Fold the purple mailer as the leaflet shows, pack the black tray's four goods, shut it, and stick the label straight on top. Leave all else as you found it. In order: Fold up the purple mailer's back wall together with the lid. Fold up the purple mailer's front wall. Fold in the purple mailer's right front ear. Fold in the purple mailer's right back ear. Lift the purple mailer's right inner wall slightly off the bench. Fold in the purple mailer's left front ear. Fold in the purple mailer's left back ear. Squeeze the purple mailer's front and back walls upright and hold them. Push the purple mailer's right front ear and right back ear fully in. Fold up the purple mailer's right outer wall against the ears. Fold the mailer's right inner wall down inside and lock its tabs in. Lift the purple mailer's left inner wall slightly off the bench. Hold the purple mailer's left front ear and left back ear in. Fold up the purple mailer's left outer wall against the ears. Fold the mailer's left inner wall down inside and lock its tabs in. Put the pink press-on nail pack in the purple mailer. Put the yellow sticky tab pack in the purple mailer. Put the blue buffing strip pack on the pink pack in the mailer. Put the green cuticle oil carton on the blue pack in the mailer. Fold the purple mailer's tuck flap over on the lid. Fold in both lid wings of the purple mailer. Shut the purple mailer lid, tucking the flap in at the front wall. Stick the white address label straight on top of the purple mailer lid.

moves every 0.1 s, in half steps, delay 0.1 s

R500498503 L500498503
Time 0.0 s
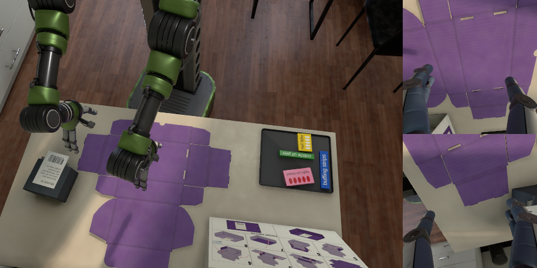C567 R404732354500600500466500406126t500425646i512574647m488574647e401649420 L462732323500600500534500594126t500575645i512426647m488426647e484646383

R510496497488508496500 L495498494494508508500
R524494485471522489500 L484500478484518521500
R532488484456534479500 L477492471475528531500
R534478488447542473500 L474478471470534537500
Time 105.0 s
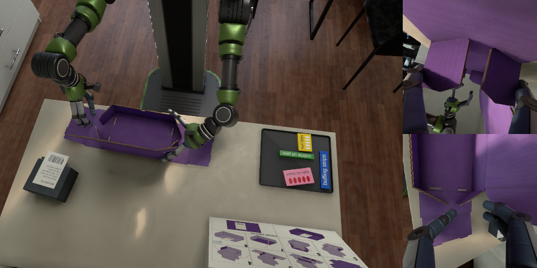C567 R405731365516586452487454412047t500468645i512532646m488531647e419677459 L474745355415548521484514402126t500590637i512416642m488412640e529676437

R466580512523534475500
R481564506522522481500 L499506504
R491540506514514488500
hold
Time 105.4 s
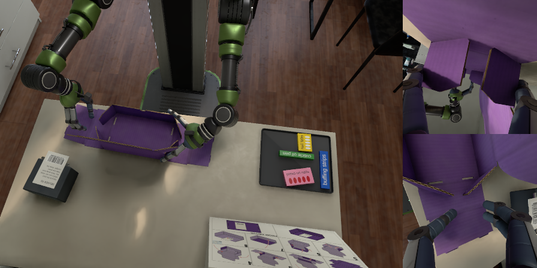C567 R401742367520589460468467411047t500468645i512532646m488531647e416676453 L474745355415548521484514402126t500590637i512416642m488412640e529676437

hold
R500502500501500498500
R500500500
hold
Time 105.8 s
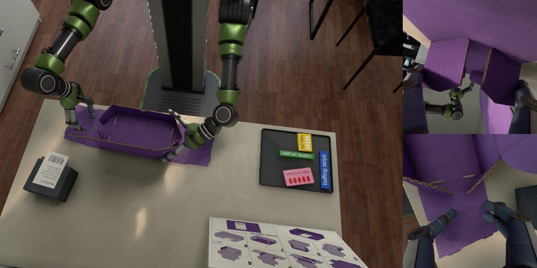C567 R401743367520590461467469411047t500468645i512532646m488531647e416676452 L474745355415548521484514402126t500590637i512416642m488412640e529676437

R502500501
R509510504500502500500
R518518506
R535518503
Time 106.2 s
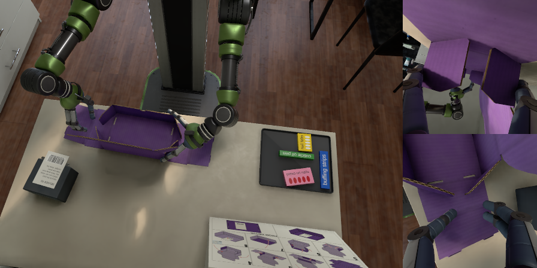C567 R402744367520590461466469411047t500468645i512532646m488531647e416676453 L474745355415548521484514402126t500590637i512416642m488412640e529676437

R550510497
R560504493
R564500491
R559500491
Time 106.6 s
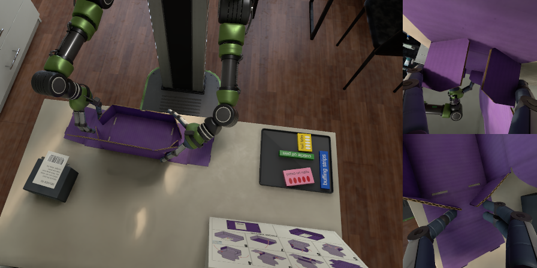C567 R410746367520590461466469411047t500468645i512532646m488531647e418676454 L474745355415548521484514402126t500590637i512416642m488412640e529676437

R552500491
R542500494t500498501
R534500495
Rt500496501
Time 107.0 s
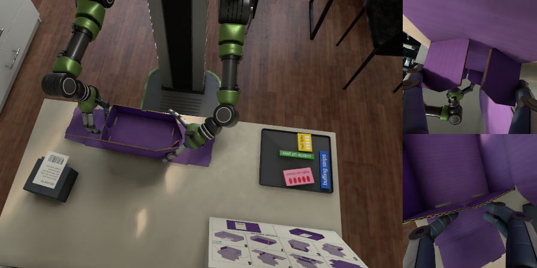C567 R416746365519590461466469411044t500471645i512531646m488531647e418676455 L474745355415548521484514402126t500590637i512416642m488411639e529676437

R518500499500500497500t500495501
Rt500494501i500500501
hold
R510498500t500493501
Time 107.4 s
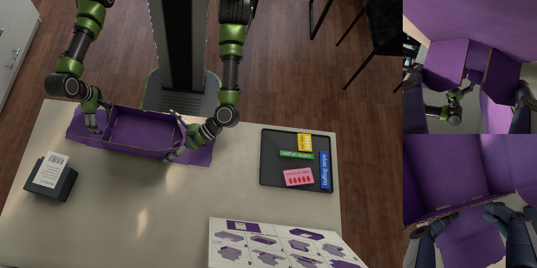C567 R417746365519590461466469412044t500470645i512530647m488531647e418676455 L475745354415548521484514402126t500590637i512416642m488411639e529676436

Rt500493501i500501501
Rt500489501i500505501m500503500
R513500500t500479500i500515500m500512500 L492506507497500500500
R514500501t500477500i500518500
R514500501t500476499i500517499
R512502504t500478499i500506499
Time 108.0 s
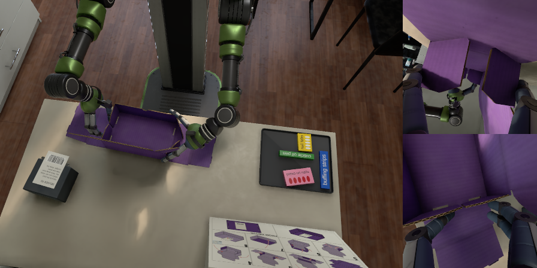C567 R417745365519590461467468411066t500460645i512546647m488542647e418676454 L475745355415548522483514403126t500590638i512414641m488411639e529676436

R502504504t500480499i500498500
R490504507t500482499 Li500506503
R469500512i500496500 Li500508503
R446490515500504497500t500504500m500497500 Li500509504
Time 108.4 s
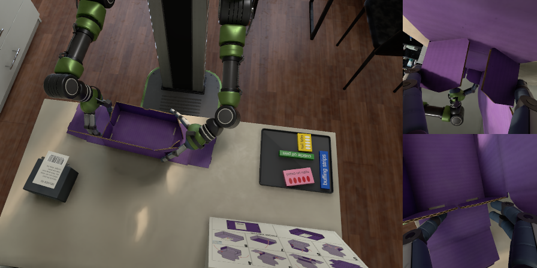C567 R416746365520590461467469411083t500443644i512544647m488543647e418676454 L474745355415548523482514403126t500588639i512414641m488410639e529676436

R416468520t500522500i500492499m500490499 Li500513506
R397450521500500500500t500534498i500485499m500483498 Li500516507
R412454517493480502500t500502500i500501500m500503500 Li500515507
R442472511484460505500t500494501i500505501m500508501
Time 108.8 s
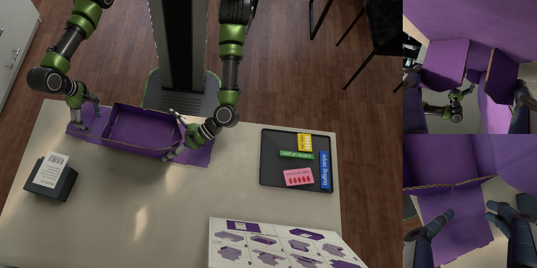C567 R402740368521589460468468411049t500468644i512535646m488532646e417676454 L474745355415548522483514402126t500588639i512416641m488410639e529676436

R470486507480444507500m500511501
R482492504477436508500
R485490504477432508500
R485490504478430509500t500499500i500501500
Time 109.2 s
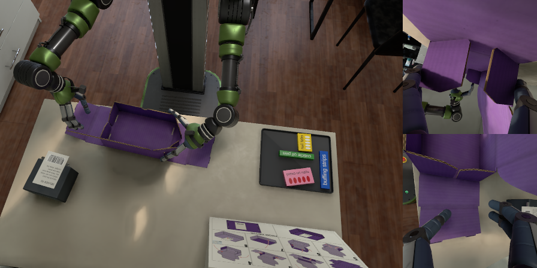C567 R398738369531585458498457410069t500457646i512542647m488542647e416676454 L474745355415548522483514402126t500588639i512416641m488410639e529676437

R482488504478430509500
R481488506478430509500
R477488508478430509500
R472488511478430509500
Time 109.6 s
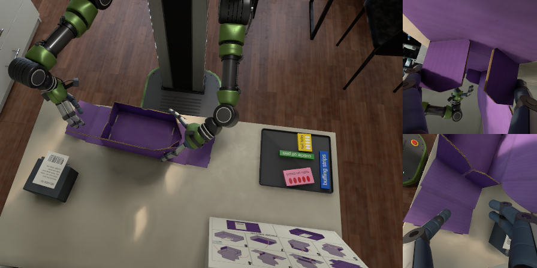C567 R396736369543582462533447422070t500456646i512543647m488543646e416676454 L474745355415548522483514402126t500588639i512416641m488410639e529676437

R465488517475432507500
R457488521473432503500
R444494525469436495500
R433506527467442488500
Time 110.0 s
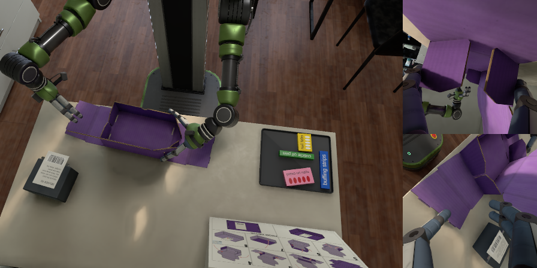C567 R390734372554578469559438448070t500456646i512543647m488543646e414676454 L474745355415548522483514402126t500588639i512416641m488410639e529676437

R439528522467452478500
R456548512469464472500
R483552502476476472500
R502546497482484477500
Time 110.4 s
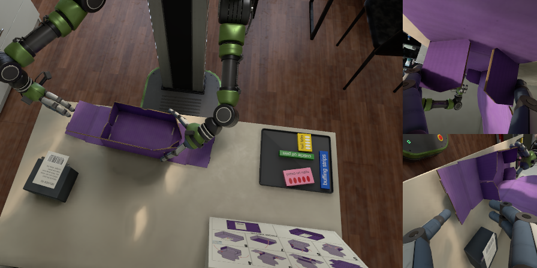C567 R382740374571564471558423473070t500456646i512543647m488543646e408675450 L474745355415548522483514402126t500588639i512416641m488410639e529676437

R508528496489492484500
R507514498493496492500
hold
hold
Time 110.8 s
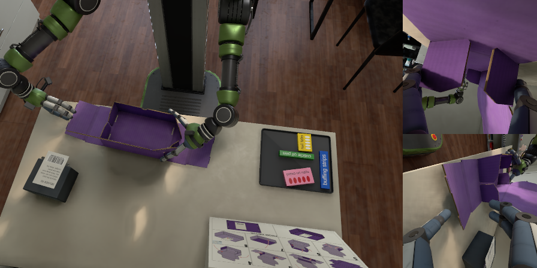C567 R383743373577557471554418479070t500456646i512543647m488543646e406674448 L474745355415548521483514402126t500588639i512416641m488410639e529676437

hold
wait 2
R526502515495504484500
R553504527488508469500
R572504524485504459500
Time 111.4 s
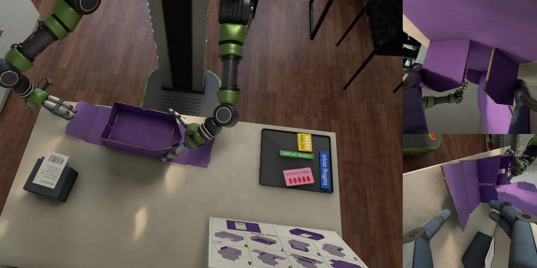C567 R386743375580552468548414480070t500456646i512543647m488543646e407675449 L474745355415548521483514402126t500588639i512416641m488410639e529676437

R574500508484498461500
R558496499489492472500
R538488496492490484500
R526466495494488488500
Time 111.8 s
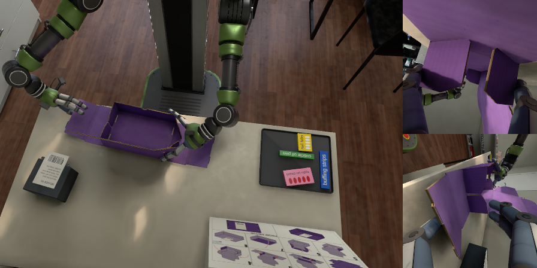C567 R396743376588535467533406487070t500455646i512543647m488543646e408675450 L474745355415548521483514402126t500588639i512416641m488411639e529676437

R525448496496488489500t500501500
R520454497497490490500
R513470500
Rt500502500
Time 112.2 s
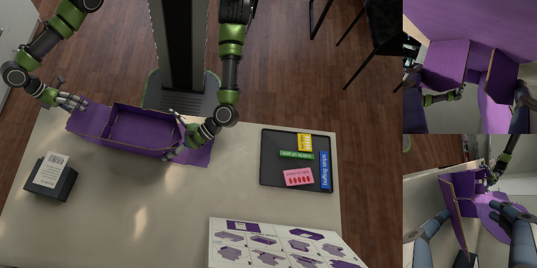C567 R399736375591530472529405491071t500455646i512543647m488543646e409675450 L474745355415548521483514402126t500588639i512416641m488411639e529676437

hold
hold
Rt500503500
R502502501t500498500i500505500m500505500
R507514500502496507500t500488500i500513500m500513500
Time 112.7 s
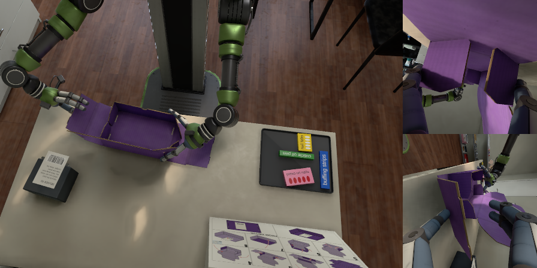C567 R400735375591530472528405491071t500455646i512543647m488543646e409675450 L474745355415548521483514402126t500588639i512416641m488411639e529676437

R514526498504494515500t500483500i500515500m500515500
R522526497504494515500t500484499m500511500
R526518495503496510500t500489499
R528506496500498503500
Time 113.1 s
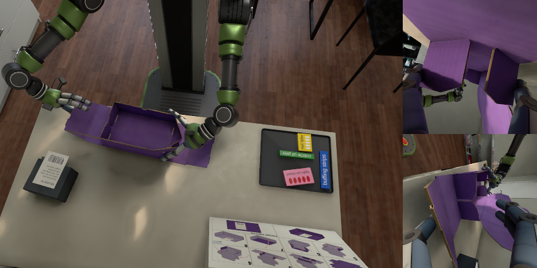C567 R402739375590536475534407490102t500438645i512557647m488557647e410675450 L474745355415548521483514402126t500588639i512416641m488411639e529676437

R526500495500498497500t500498500
R526496495498500493500t500500499
R526494495497500490500t500502500
R522488497496500485500t500503500
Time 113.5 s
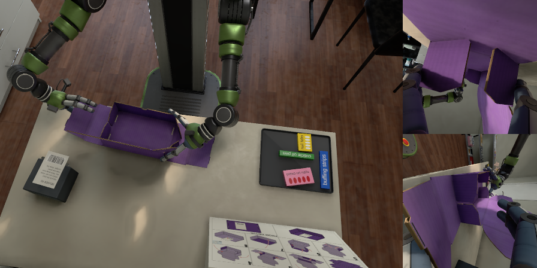C567 R406739374591535476534406491106t500435644i512558647m488558647e411675451 L474745355415548521483514402126t500588639i512416641m488411639e529676437

R517484498494500478500t500504501
R511476498491500471500t500505501
R506472499491500468500t500506501
R506470499491500468500t500506501
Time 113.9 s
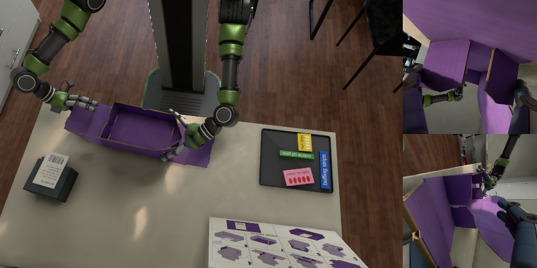C567 R408736373594523475522403494105t500436644i512558647m488558647e409675449 L474745355415548521483514402126t500588639i512416641m488411639e529676437

R507472500493500470500t500507502
R513476500491500471500
R516478499492500474500t500506501
R517482498492500474500
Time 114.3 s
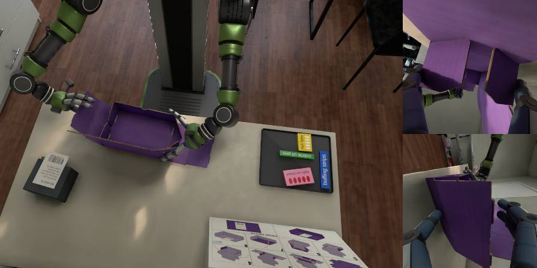C567 R410732373596507474506400498101t500440646i512558647m488558647e407674447 L474745355415548521483514402126t500588639i512416641m488411639e529676437

R520484497493500475500t500505501
R521488496494500478500
R522490497496500482500
R518494499t500504500
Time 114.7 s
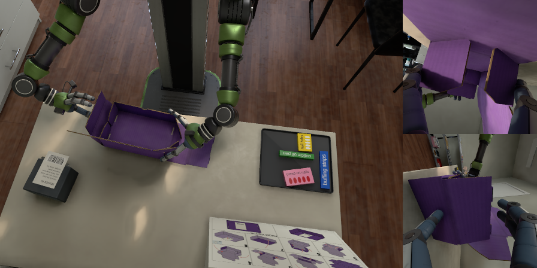C567 R412730373596494474494400501099t500442646i512558647m488558647e406674445 L474745355415548521484514402126t500588639i512416641m488411639e529676437

R513496500
Rt500503500
Rt500501500
hold
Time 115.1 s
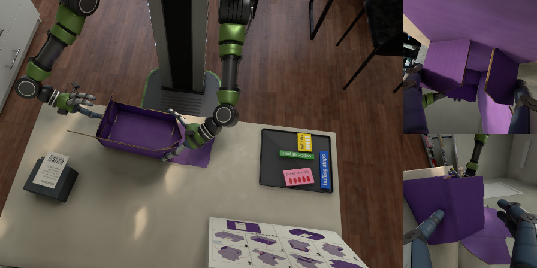C567 R414729372596490474491400502098t500443646i512558647m488558647e406674445 L474745355415548521483514402126t500588639i512416641m488411639e529676437

hold
R503504500t500509500i500492500m500492500
R503508500500502500500t500513500i500489500m500488500
R503512500i500489500m500488500
R504514498t500512500i500489500m500488500
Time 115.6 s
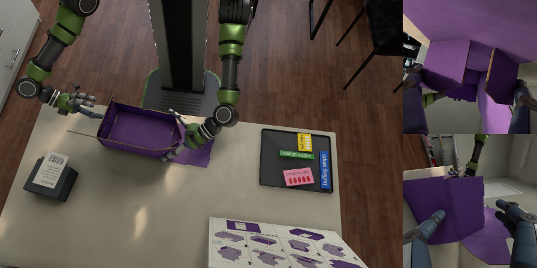C567 R414730372596491474491400502080t500452645i512549647m488548647e406674445 L474745355415548521484514402126t500588639i512416641m488411639e529676437

R504516498499504502500t500512500i500489500m500488500
R506516499500504503500t500512500i500488500m500488500
R504516501t500505500i500490500m500495500
R504516501t500505500i500495500m500495500
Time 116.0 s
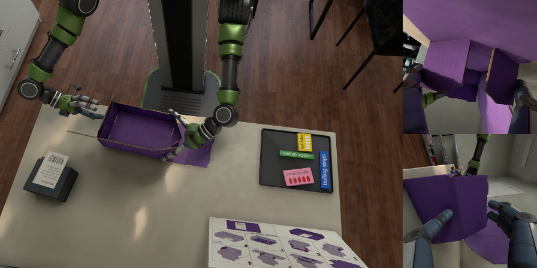C567 R414732372596492472492400502058t500462645i512538647m488536647e405674445 L474745355415548521484514402126t500588639i512416642m488411639e529676437

R504516498502502501500t500502500m500498500
R504516498500502503500t500508499i500495499m500493499
R504516498t500500501i500498500m500499500
R504516498500504503500t500498501i500499500
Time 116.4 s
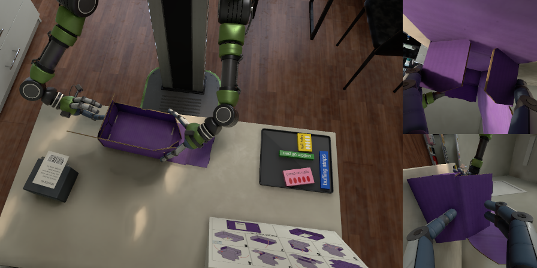C567 R415735371596493471493400502045t500470645i512532646m488531646e405673444 L474745355415548521484514402126t500588639i512416642m488411639e529676437

R504516498t500495501
R506516499t500495501m500501500
R506516499502502501500t500495501
R506514499500502503500t500495501
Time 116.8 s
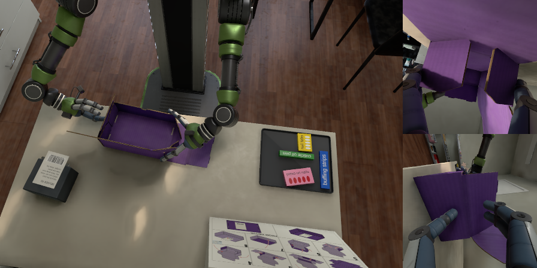C567 R415738371595494470494400501047t500468645i512532647m488533647e404673443 L474745355415548521484514402126t500588639i512416642m488411639e529676437

R506510499t500494501
hold
Rt500494501
Rt500493501
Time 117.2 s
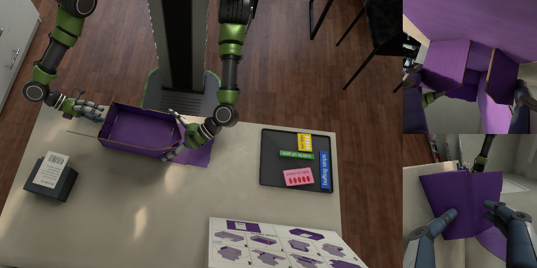C567 R415739371595495469495400501049t500467646i512532647m488533647e404673443 L474745355415548521484514402126t500588639i512416642m488411639e529676437

hold
Rt500493500
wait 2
R511498498504510515500
R517496498507518535500t500497501
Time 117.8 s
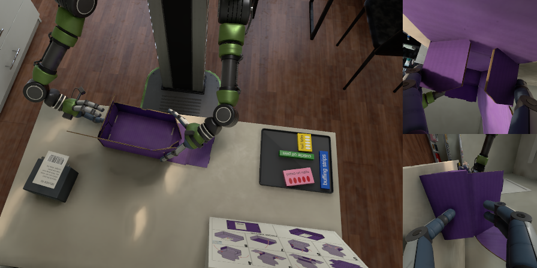C567 R415739371595497468497400501052t500464645i512532647m488533647e405673444 L474745355415548521484514402126t500588639i512416642m488411639e529676437

R523492499510526550500
R527488500509534564500
R532486501507540578500
R533488499502542588500t500504499i500498499m500497499
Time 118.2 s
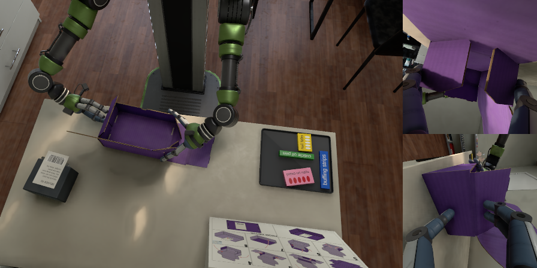C567 R418740370587524457523403494054t500462646i512533647m488533647e420677462 L474745355415548521484514402126t500588638i512416642m488411639e529676437

R533492499500540594500t500508498i500494499m500495499
R528498499500528594500t500507499
R525506496501516593500
R518514496506506586500t500504500i500494500m500497500
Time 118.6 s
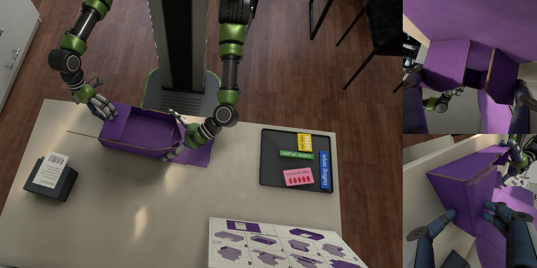C567 R422741370552565445569430483045t500468645i512532646m488529646e424675480 L474745355415548521484514402126t500588638i512416642m488411639e529676436

R511522496512502578500i500494500 L498506503
R501524496514498568500t500502500
R495522496517498558500t500499500i500495500m500500501
R494516498513498540500t500496501i500501501m500505501
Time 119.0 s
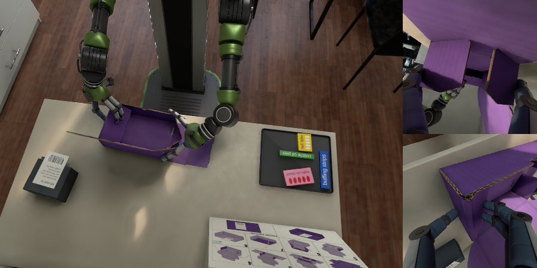C567 R423744370526582449589459480041t500471645i512530646m488527646e419675478 L474745355415548521484514402126t500589638i512416642m488411639e529676437

Rt500495501i500503501m500507501
R494506501504500511500
Ri500501500m500503500
R497502500i500499500
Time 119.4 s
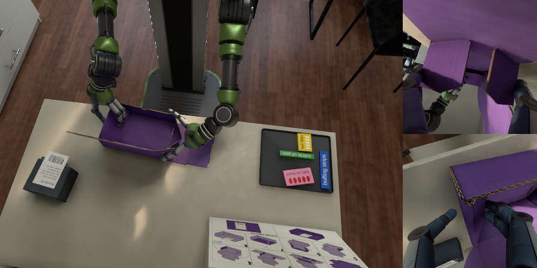C567 R422746370516587453594472479052t500466646i512536647m488533647e419676476 L474745355415548521484514402126t500589638i512416642m488411639e529676437

Ri500498500
Rt500503500i500499500m500497500
R497500500503500502500t500505500m500495500
R498502499504500505500t500505500m500495500
R497502498505498506500t500506500i500499500m500500499
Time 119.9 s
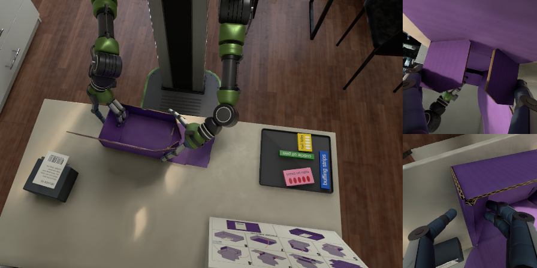C567 R422746370515587454594473479048t500469646i512537647m488532647e419676475 L474745355415548521484514402126t500589638i512416642m488411639e529676437

R497502498505498506500t500506500
R497502498507500508500t500506500
R497504498507500508500t500506500i500499500
R495504496507500508500t500506500i500499500m500500501
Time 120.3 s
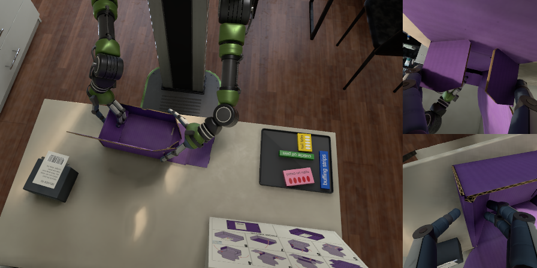C567 R422746369512590457595477478042t500477646i512538647m488533646e419676473 L474745355415548521484514402126t500589638i512416642m488411639e529676437

R495504496507498508500t500506500m500501501
R495504496507498508500t500506500i500499500
R498504496507498508500t500506500i500499500
R498504496507500508500t500501500
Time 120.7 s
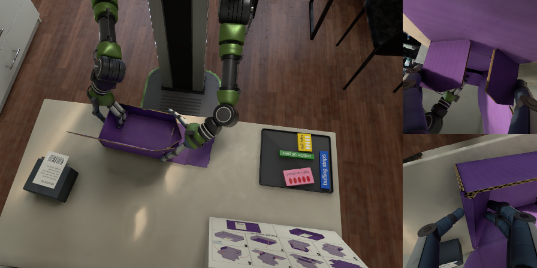C567 R421747369509591460596481479037t500482646i512539647m488535647e419676470 L474745355415548521484514402126t500589638i512416642m488411639e529676437

R498502496507500508500t500508496i500492499m500492498
R498502496505500506500t500517492i500484498m500484497
Rt500525486i500477495m500477494
R498498499500500497500t500522488i500481496m500481495
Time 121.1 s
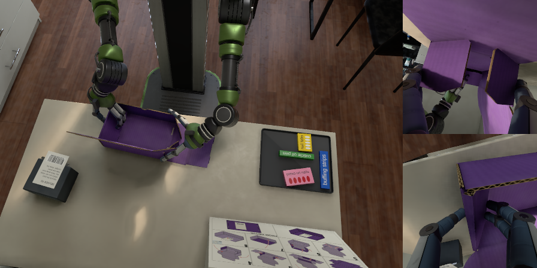C567 R421747368505593463597486478026t500487644i512532646m488529646e419676468 L474745355415548521484514402126t500589638i512416642m488411639e529676437

R503492500498500489500t500523489i500486497m500484496 Li500503502
R504488501496500482500t500521490i500494499 Li500504503
R506486499494500478500t500520491m500491498 Li500507505
R504484498493500475500m500491497 Li500510506m500516509
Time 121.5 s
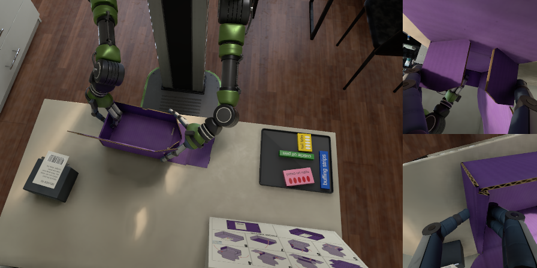C567 R420747369510592463596481478007t500494641i512518643m488518644e419676470 L474745355415548521484514402126t500588639i512413640m488410639e529676436

R504482498493500475500m500490497 Li500514508
R504486498494500481500i500497499m500489496
hold
R507492498t500517491m500488495
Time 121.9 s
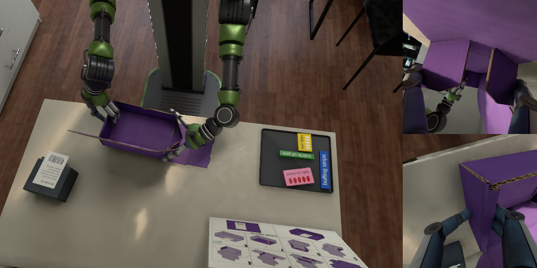C567 R419745369520590461593470478006t500495642i512518644m488519645e420676472 L475745355415548522483514402126t500588639i512412641m488409638e529676436

Ri500496499
R507494498498500496500
hold
Ri500497499
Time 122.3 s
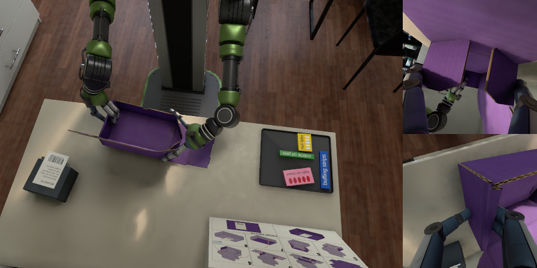C567 R420745369521590461592469478006t500495642i512518644m488519645e420676472 L475745354415548522483514403126t500588639i512412640m488409638e529676436

hold
Rt500515492i500498499
R510498497500500507500t500512495i500501500m500491496
R510502497502500517500t500509496i500503501m500493497
R512504497504498525500t500508497i500504501m500495498
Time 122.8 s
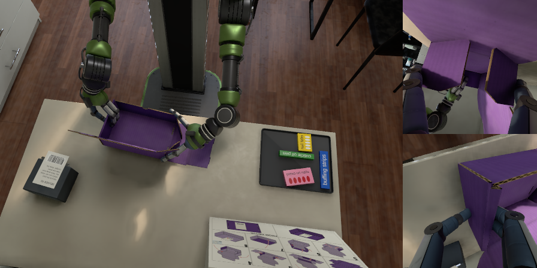C567 R420745369520590461593470478008t500494643i512519644m488519645e420676471 L475745355415548522483514403126t500588639i512412641m488410639e529676436

R512506497506500529500i500501500m500497498
R512508497505500531500t500509496m500498499
R512510497505500531500t500509496m500499499
R510508497505498524500i500501500
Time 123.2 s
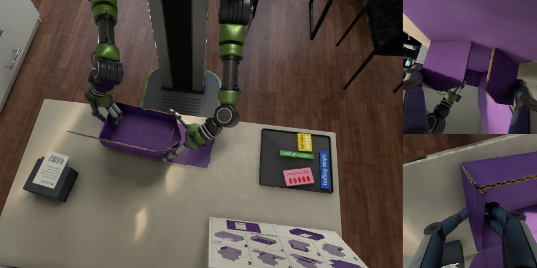C567 R420747369505593464596486478011t500492644i512520644m488519644e419676468 L474745355415548522483514402126t500588638i512413641m488410639e529676436

Rm500499500
Rm500500501
R507500498499500502500
hold
